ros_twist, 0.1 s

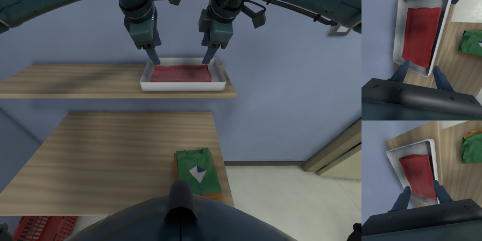R 574 -79 1275, 50 14 -85, -86 -1 -51, 58. L 571 74 1275, 50 -15 -85, -86 1 -51, 61. Base. Head 0 45. Camera 111 0 1431, 71 0 -71, 0 -100 0

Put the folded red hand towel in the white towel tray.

right_twist: {linear: {x: -0.040, y: -0.011, z: 0.012}, angular: {x: 0.00, y: 0.00, z: 0.00}}
right_gripper: {position: 0.062}
left_twist: {linear: {x: -0.040, y: 0.011, z: 0.012}, angular: {x: 0.00, y: 0.00, z: 0.00}}
left_gripper: {position: 0.061}
cmd_vel: {linear: {x: 0.000, y: 0.000}, angular: {z: 0.00}}
head: {pan: 0.00, tilt: 0.00}
